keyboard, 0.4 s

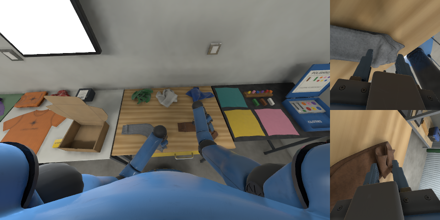R 350 790 356, 53 70 -47, 43 -70 -57, 31. L -27 801 242, 0 100 0, 63 0 -78, 50. Base. Head 0 56. Camera 1642, 0 83 56, 100 0 0

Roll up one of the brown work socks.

R> d3 r16 s4 i11 q1 j8 z8
